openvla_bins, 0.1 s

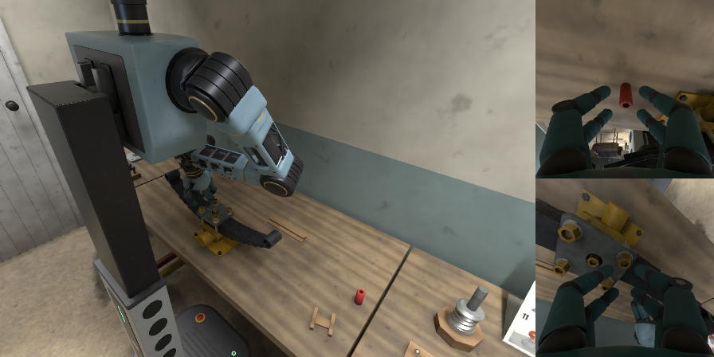R -230 74 964, 2 70 72, -99 -9 12, 26, tips 18 -22 131, 19 20 131, -19 16 131, -19 -16 131. L -288 67 1158, -17 94 29, 85 29 -44, 36, tips 19 26 131, 19 -26 131, -19 -26 131, -19 25 131. Base. Camera 740, 2 -85 -52

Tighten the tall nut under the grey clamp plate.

128 127 129 128 117 121 53 128 128 128 128 128 128 128 128 128 128 128 128 128 128 128 128 128 128 82 128 128 128 128 128 128 128 128 128 128 128 128 128 128 128
